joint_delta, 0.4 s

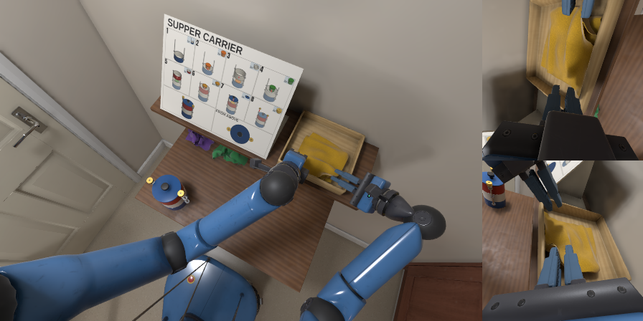R joints 19 28 88 60 -100 76, 634 -205 396, 34 78 -52, 84 -1 54, 12. L joints -36 26 99 -21 -83 -62, 627 -77 398, 73 -8 -68, -68 0 -73, 13. Torso joints 841. Base. Camera 293 -52 1037, 36 17 -92, 47 -88 2

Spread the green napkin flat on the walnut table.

R516503511508480505503 L492494534496472495500 B500500500
